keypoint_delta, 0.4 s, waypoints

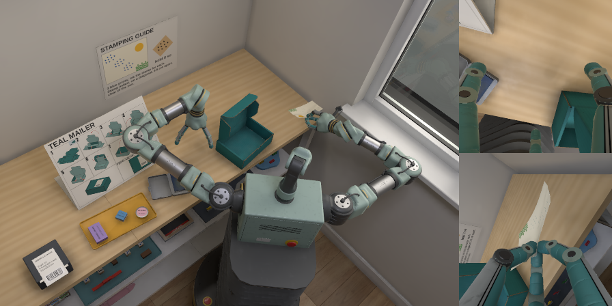R 525 1400 1298, -47 50 73, 27 87 -42, 0, tips 0 -4 148, 7 6 147, -8 7 148. L 7 1386 1126, 1 100 -1, 6 0 100, 142, tips 0 82 147, 71 -41 147, -71 -41 147. Base. Camera 2360, 9 79 60, 99 -11 0

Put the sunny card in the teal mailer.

R425413468497531475498521477t500512493i489492493m513491492 L500500500500499500500500500t500499500i499500500m500501500 B500500500
